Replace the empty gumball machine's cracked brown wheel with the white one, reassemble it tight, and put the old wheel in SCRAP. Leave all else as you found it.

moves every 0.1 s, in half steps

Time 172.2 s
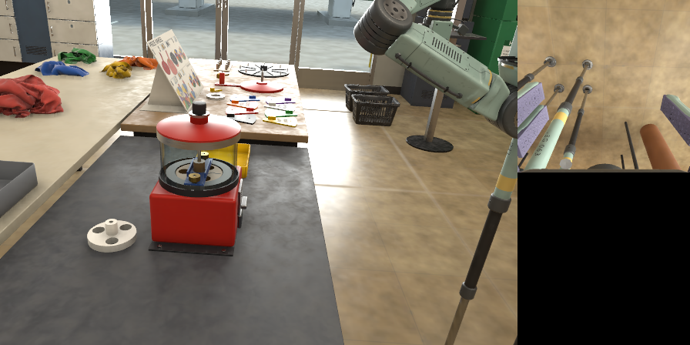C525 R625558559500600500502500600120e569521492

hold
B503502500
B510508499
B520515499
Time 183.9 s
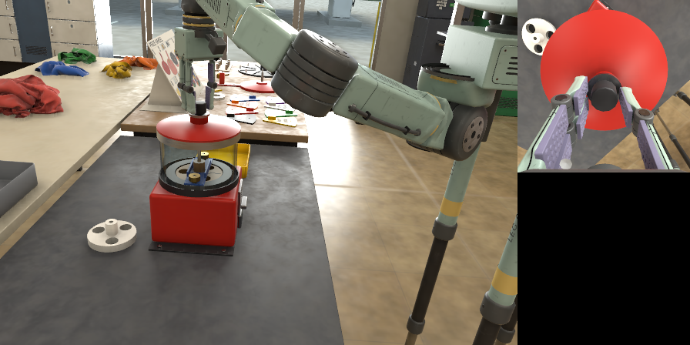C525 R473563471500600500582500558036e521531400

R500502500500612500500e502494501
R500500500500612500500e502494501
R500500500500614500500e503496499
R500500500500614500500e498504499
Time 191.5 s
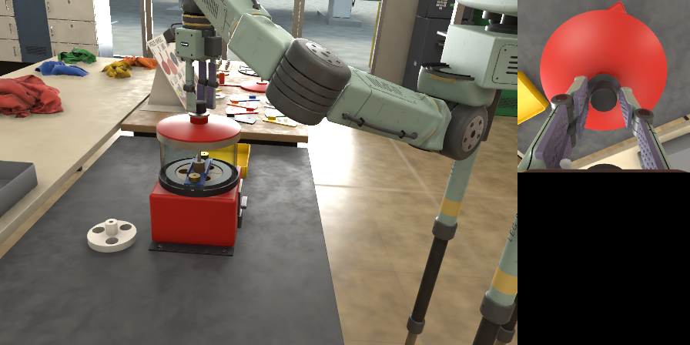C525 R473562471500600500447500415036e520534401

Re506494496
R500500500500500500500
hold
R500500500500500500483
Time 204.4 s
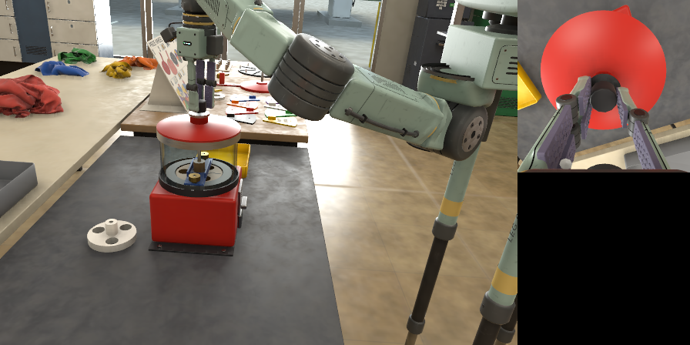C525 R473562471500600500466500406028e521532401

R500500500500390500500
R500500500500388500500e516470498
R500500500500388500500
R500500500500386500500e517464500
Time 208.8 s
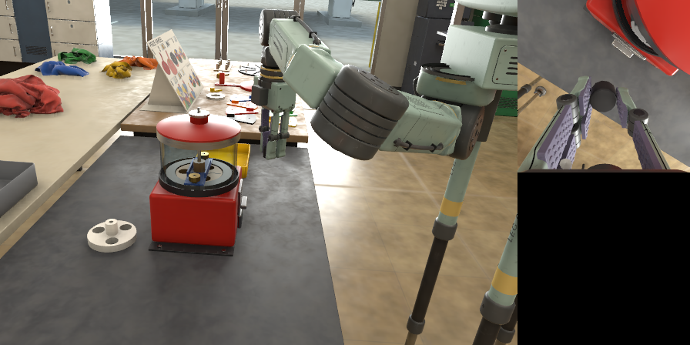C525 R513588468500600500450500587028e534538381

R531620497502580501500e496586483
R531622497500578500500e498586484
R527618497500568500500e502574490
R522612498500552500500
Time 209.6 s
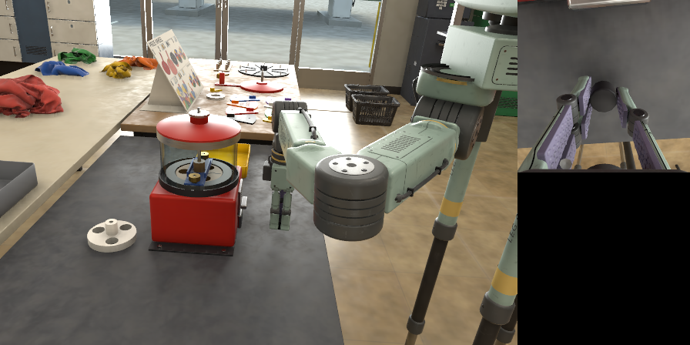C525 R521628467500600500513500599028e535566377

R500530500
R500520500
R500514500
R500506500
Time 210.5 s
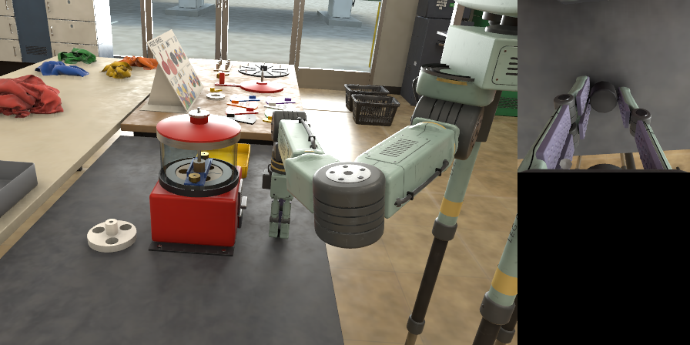C525 R521634467500600500513500599035e535569378

R500496500
R500482500e498482499
R500464500500500500514
R500436500
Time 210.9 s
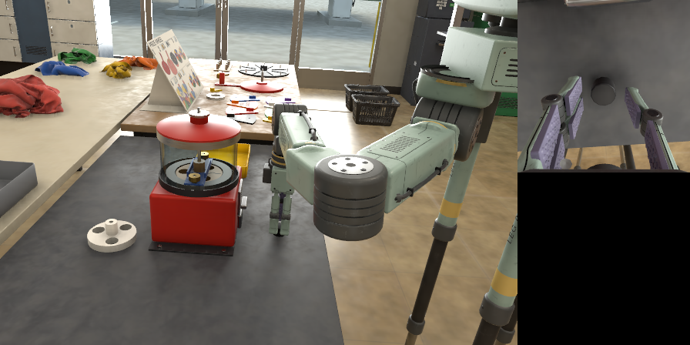C525 R521628467500600500513500599052e535566377

R498414499
R492392499500502500500
R485384501e495442507
R473378503500502500500e492432514
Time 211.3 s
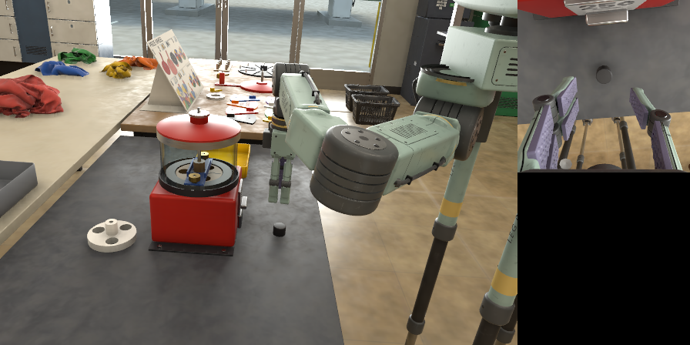C525 R520609467500600500513500599060e534556378

R464380505500502500500
R453382505500504500500e496416522
R445384504e501406524
R442386506500502500500e495424530
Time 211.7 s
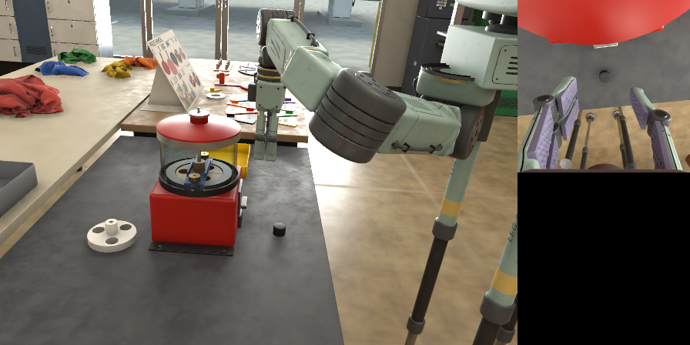C525 R509582468500600500515500599060e534539382

R442388506500504500500e487446534
R436396505e483454538
R427410506500502500500e479460543
R416436506500502500500e474472546
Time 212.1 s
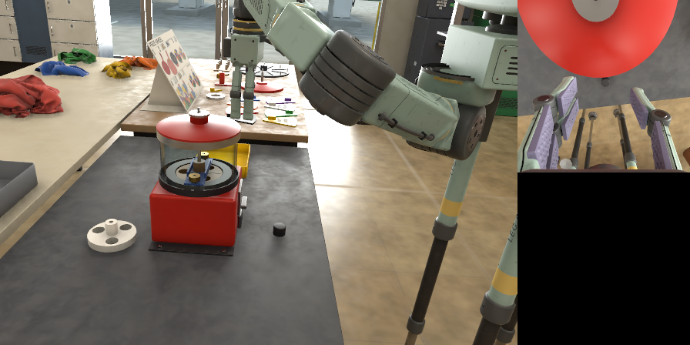C525 R498563469500600500517500598060e531529389

R407458507
R403484507
R409500508
R434516505
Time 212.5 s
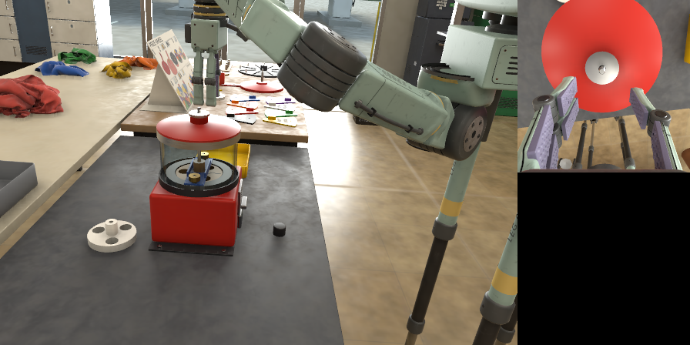C525 R477558471501600500518499598060e524528399

R458524503499502502500
R480530501e495508502
R493528502499500502500
R499522497
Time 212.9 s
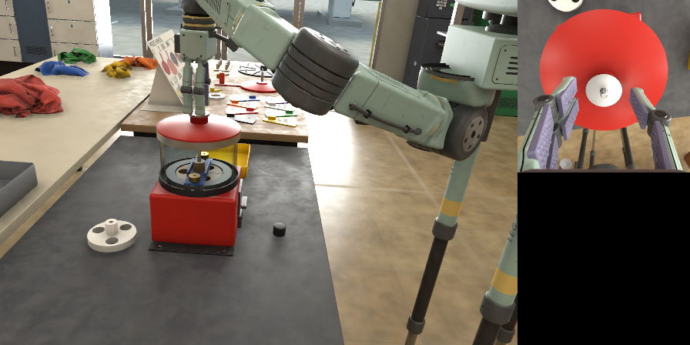C525 R473563471500600500519500598060e522530400

R498516499500500500460
R500510500500500500460
R500506500500500500460
R500502500500500500460
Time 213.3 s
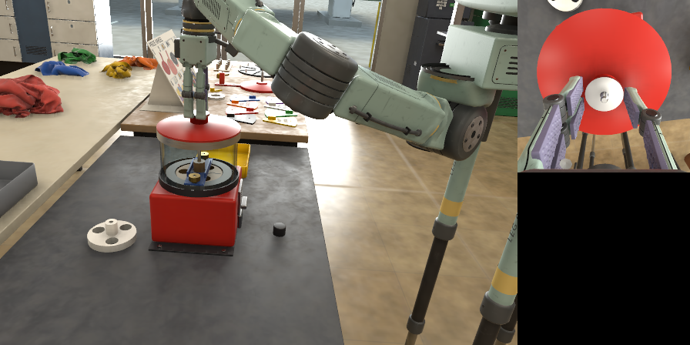C525 R473565471500600500519500598043e522531400

R500500500500500500460
R500500500500500500490
R500500500500500500490
R500500500500500500490
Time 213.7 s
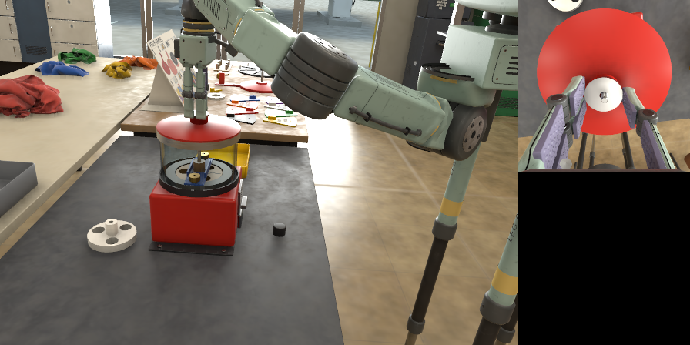C525 R473565471500600500519500598042e522531400

hold
hold
hold
R500486500
R500470500
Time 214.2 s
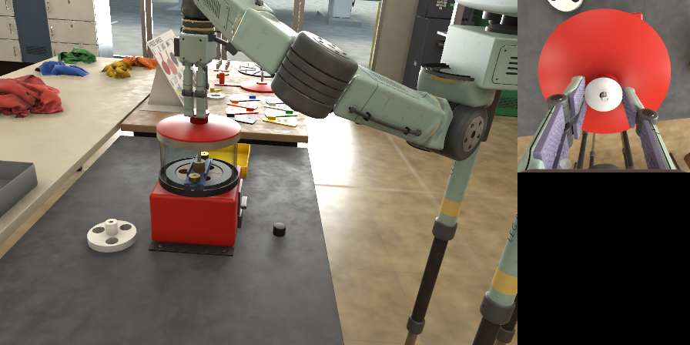C525 R473564471500600500519500598042e522531400

R504456501
R509454504
R529464509500502500500
R550478515500504500500e514482492
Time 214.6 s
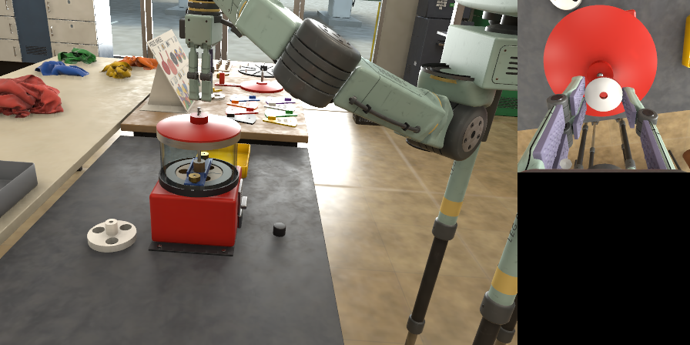C525 R477555472500600500520500598042e522527402

R573492522500508500500e517486485
R588502528500512500500e515492484
R590520528501518498500e508506486
R585540529501522498500e501518485
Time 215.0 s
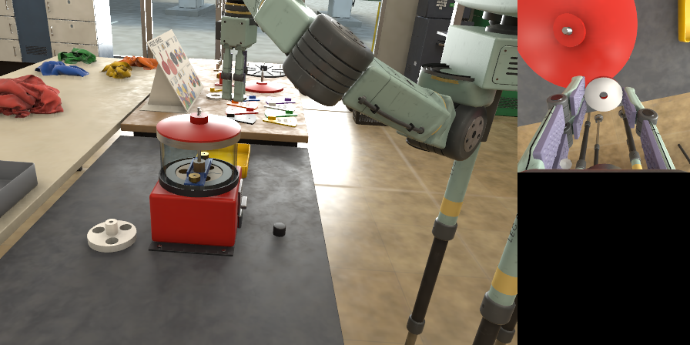C525 R495558478499600500529500596042e525526398

R580564527501528498500e494532487
R576582525501532498500e490540487
R569598522501534498500
R561604519501534498500
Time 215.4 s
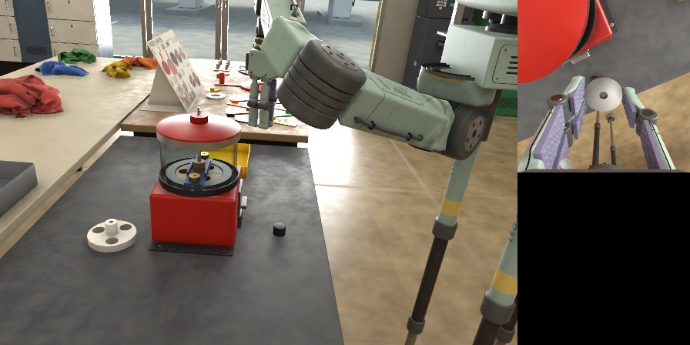C525 R510575482499600500550500587042e523533396

R556612517501534498500
R552610516500534500500e484560498
R549612517500534500500e483556504
R547610516500534500500e484554509
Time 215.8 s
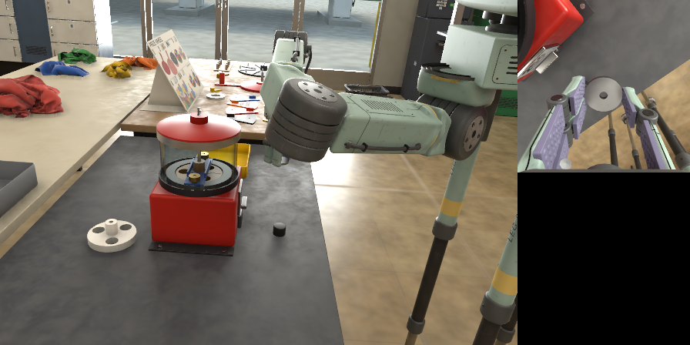C525 R521599486500600500570501572042e520546396

R544610515501530498500e485556511
R541610511500526500500e486556514
R534602511500518500500e487550510
R525588507500512500500
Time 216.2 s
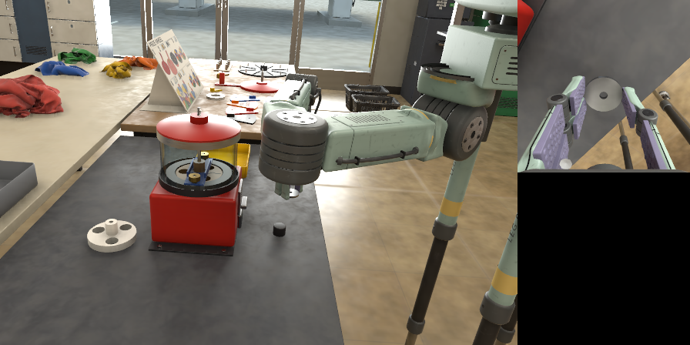C525 R529621488500600500581500559042e516557399

R516572504
R506554502502502501500
R502540501
R500528500
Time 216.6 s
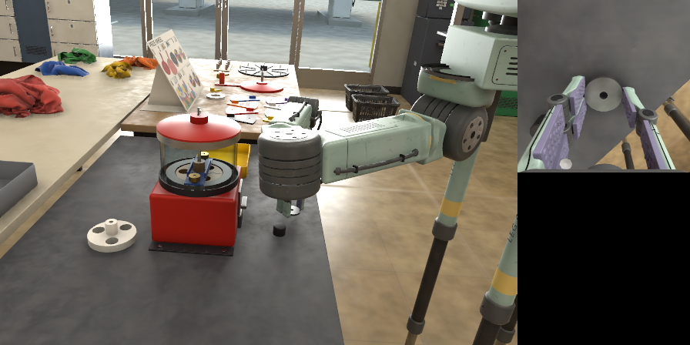C525 R530631489500600500582500557042e516564400

R500518500
R500514500
hold
hold
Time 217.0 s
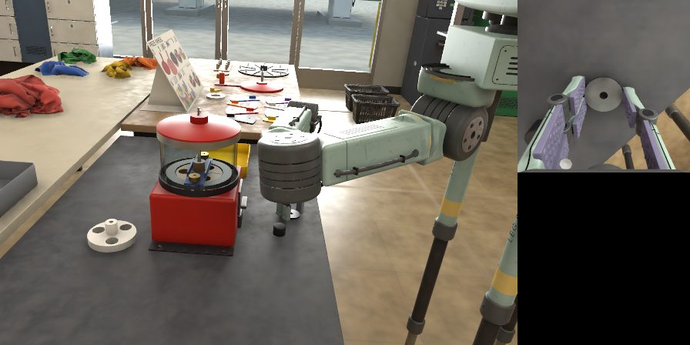C525 R530634489500600500582500558042e516566400

R500502500500500500518
R500500500
hold
R500496500
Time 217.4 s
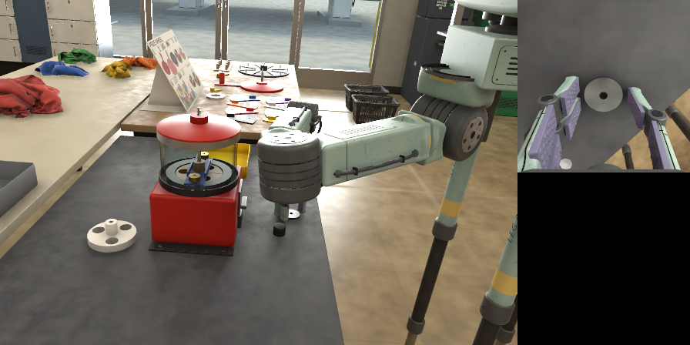C525 R530634489500600500582500557059e516566400

R500482500
R500464500500500500496
R498436499e499462497
R496410499e502448501
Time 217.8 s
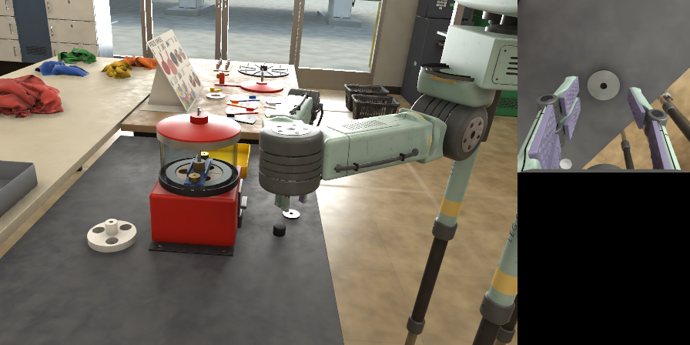C525 R530624489499600500582500558056e516562399

R487386495498502499500e504442495
R477380493e507446492
R462376487500504500500e514444486
R453384484500504500500e516450487
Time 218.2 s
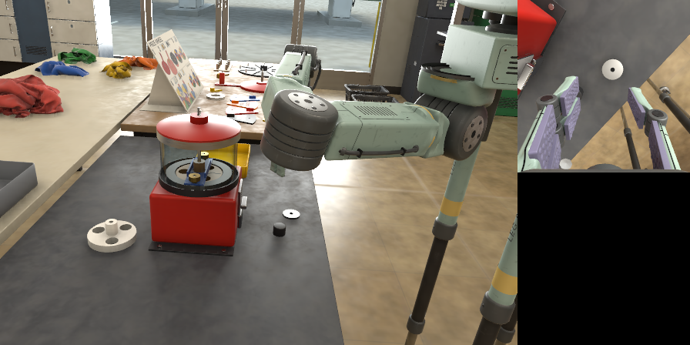C525 R524600487499600500583501556056e518550398

R443384482501506498500e521436489
R439386481e527420491
R439386481500504500500e525426497
R437386480499504502500e515446506
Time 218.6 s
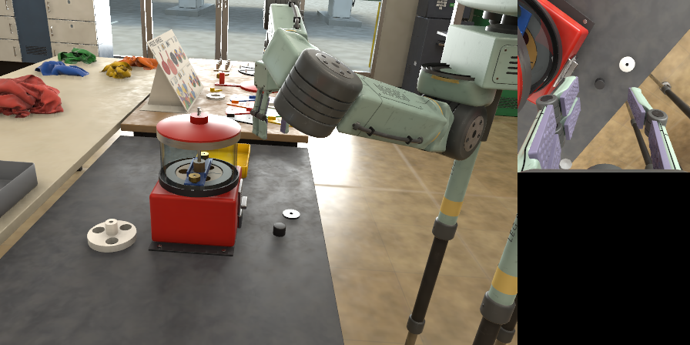C525 R512576483500600501585500553056e523536395

R431396478500506500500e506464511
R421410476e506464513
R406432470498504499500e513454511
R397458467497504501500e508464514
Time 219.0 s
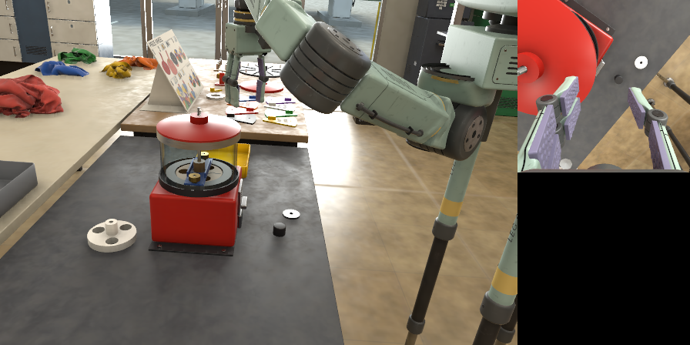C525 R495559478501600500587499550056e525528397

R390478464e496486516
R393496465499502502500e485506516
R414512473e484514513
R441522481e489516506
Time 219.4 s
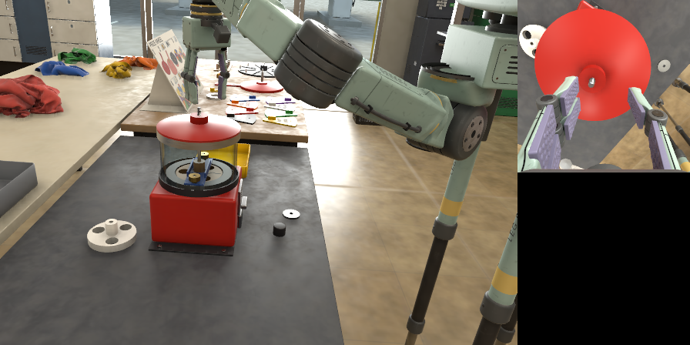C525 R477558472501600500587499549056e523527401

R469534490e494518498
R489540496
R498540499
R500532500
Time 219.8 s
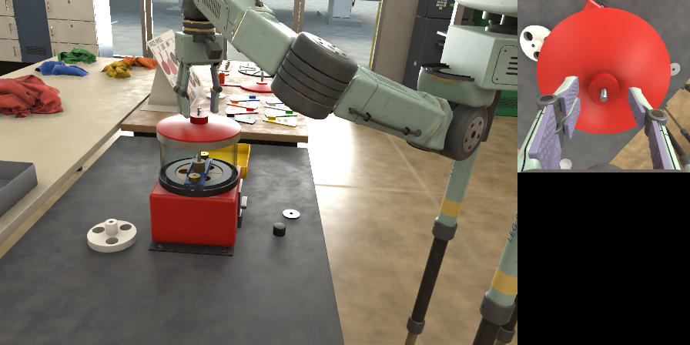C525 R473566471500600500587500549056e521531400

R500524500
R500518500500500500460
R500510500500500500460
R500504500500500500460
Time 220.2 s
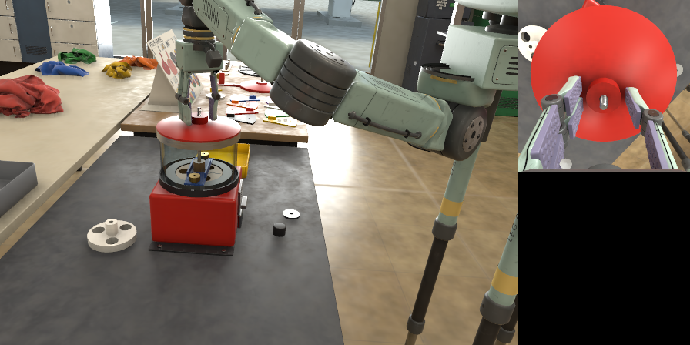C525 R473569471500600500587500549046e521533399

R500502500500500500460
R500502500500500500460
R500500500500500500490
R500500500500500500490
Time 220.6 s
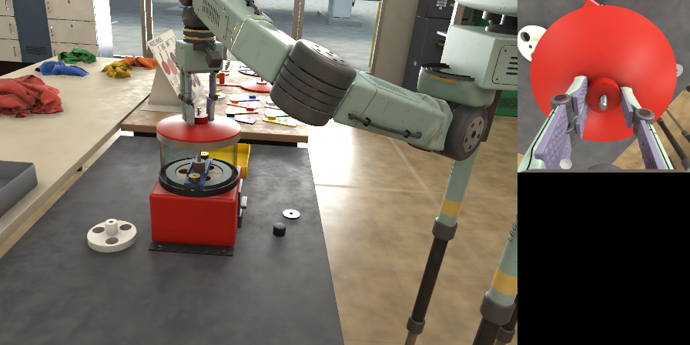C525 R473569471500600500587500549036e521534399

R500500500500500500490
hold
hold
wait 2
R500486500
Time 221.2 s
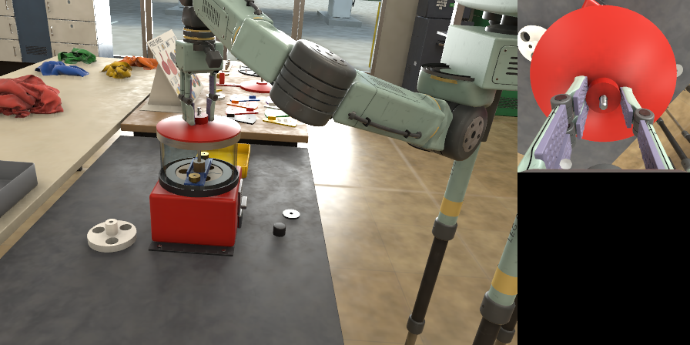C525 R473569471500600500587500549036e521534399

R500468500
R500440500e506466513
R500424500e506458517
R499426497e506462517
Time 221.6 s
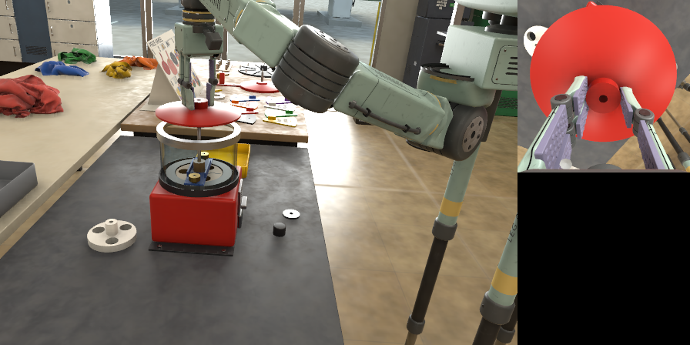C525 R473558471500600500587500549036e522528401

R498442493e506474511
R491462473e510486497
R485476449500498500500e516494480
R479490421500494500500e523504464
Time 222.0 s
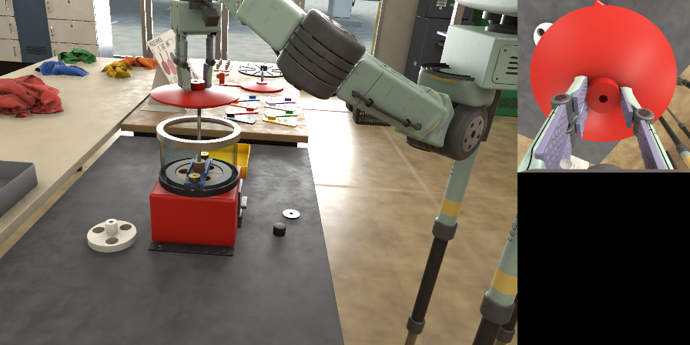C525 R472550465500600500587500549036e524524401

R473498404500490500500e527508457
R467504391500484500500e528510455
R468508389500480500500e527512459
R471520399499480502500e526512461
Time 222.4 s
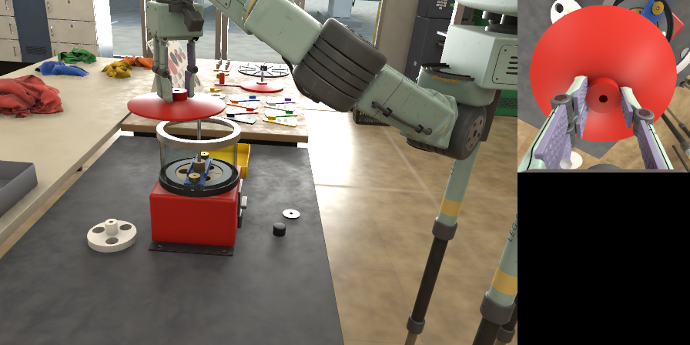C525 R465550444500600501582499558036e529527392

R473538408497480501500e533500464
R475560415498478499500e533506464
R479576417500476500500e526528461
R479592426500474500500e519544462
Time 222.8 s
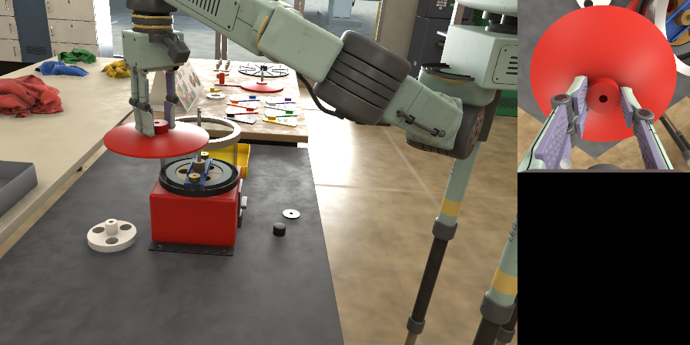C525 R460562426500600500571500570036e535530384

R483600440500476500500e515546467
R485608449500476500500e512550470
R488608454499476502500e511552472
R489612457499474502500e510558474
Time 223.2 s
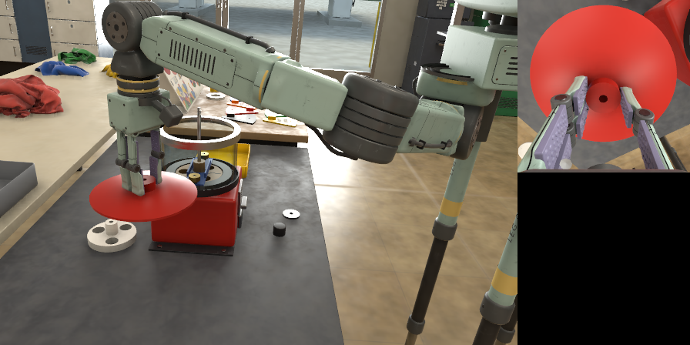C525 R456584414500600500558500582036e537540378

R489610462500476500500e507554481
R489612462500478500500e506552485
R490612464500482500500e505558487
R492602471500488500500
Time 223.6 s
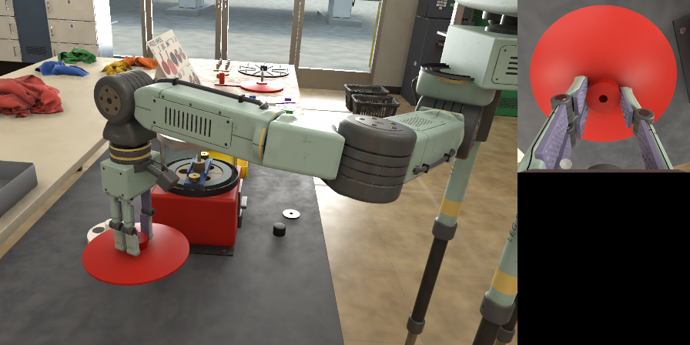C525 R454605407500600500545500589036e539552375

R495592481500492500500
R495570490
R500554496
R501536498
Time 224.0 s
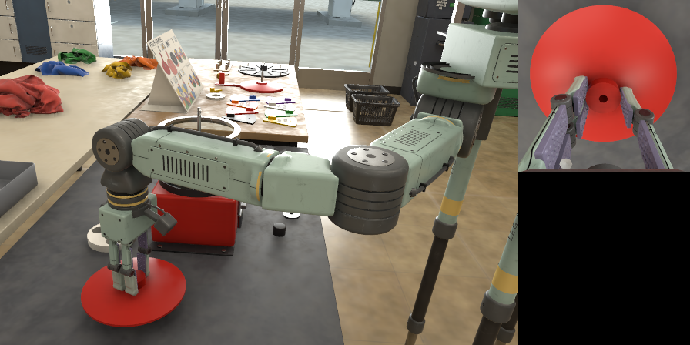C525 R453623404500600500541500591036e539561374

R501526498
R500516500
R500512500
hold
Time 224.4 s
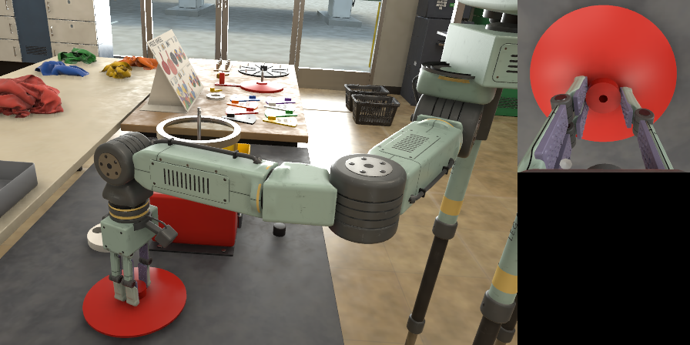C525 R453629403500600500541500591036e539564374

hold
R500502500500500500520
R500500500
hold
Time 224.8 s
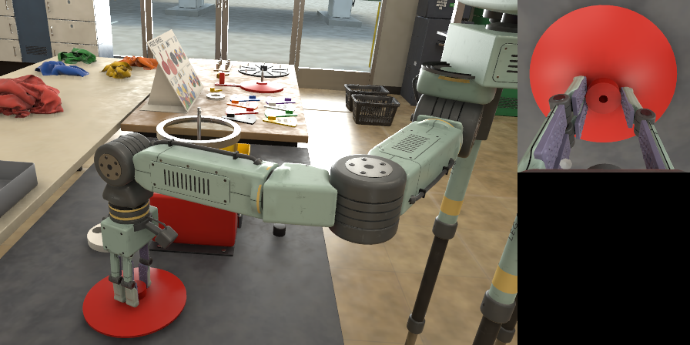C525 R453629403500600500541500591041e539564374

R500496500
R500484500
R499466502500500500475
R500440504
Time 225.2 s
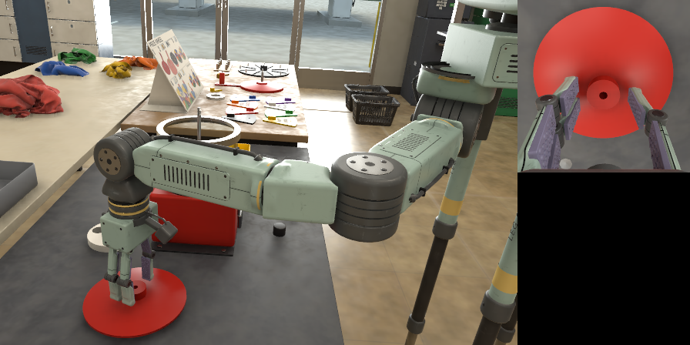C525 R453626403500600500541500591055e539563374

R501418509500504500500
R500398528500514500500e490446509
R499394547500528500500e483442517
R500394562498544499500e477442526
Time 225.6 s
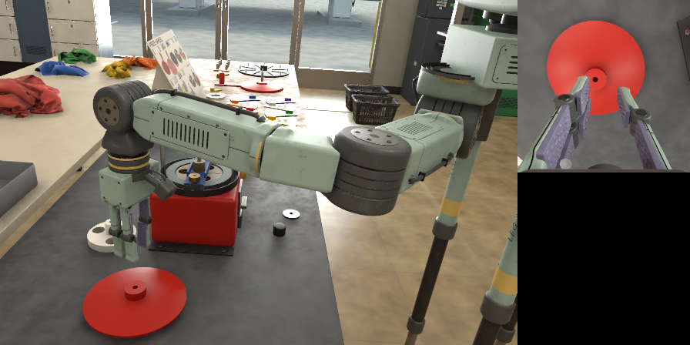C525 R453606409499600500550500587032e537553375

R499398570500556500500e473448530
R499400579501564498500e469454537
R499404581501566498500e467458541
R499410585500566500500e465458546
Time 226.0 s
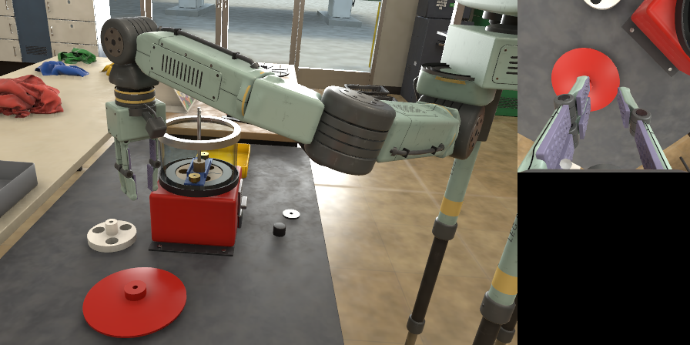C525 R453587422500600500578500562032e531543383

R500416590500566500500e469444552
R500426599500568500500e471438559
R500438605500566500500e467454564
R499454613500564500500e461476567
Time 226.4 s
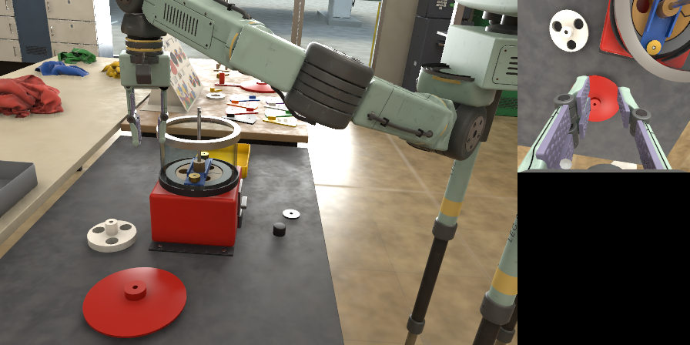C525 R453569445500600500599500512032e525532395

R498474615500560500500e458490570
R498490615500548500500e460496570
R501500610500534500500e463500567
R498508587500520500500e473504554
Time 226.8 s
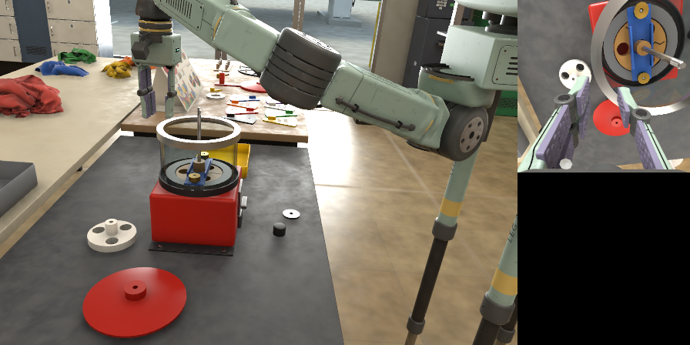C525 R453566468500600499597500477032e516531410

R500518560502510501500e480508535
R499528530e489514513
R500534511e495516496
R499534502
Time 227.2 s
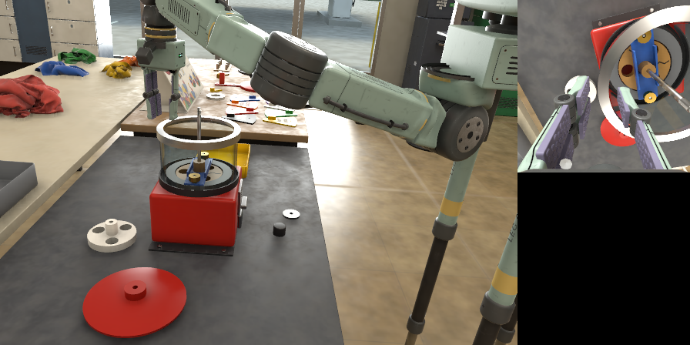C525 R453570477500600500596500473032e514533414

R500528500
R498522499
R500518500500500500468
R501510498
